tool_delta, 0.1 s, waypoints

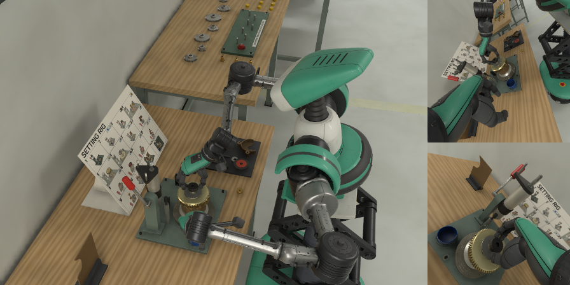R -61 1163 1061, 1 100 0, -100 1 -8, 34, tips 15 22 124, 24 71 125, 6 71 125, -10 41 56, -22 41 51. L -30 1090 788, 0 100 0, 17 0 -99, 22, tips 15 -21 124, 15 -72 125, 6 -43 74, -10 -40 66, -21 -39 60. Base. Camera 1321, 1 67 74, 100 -1 0

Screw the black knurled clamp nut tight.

R500500500500501399503t500498500i500501500m500502500r500499503l501500503 L500500500500500500499t500500500i500500500m500500500r500499500l500500500 B500500500
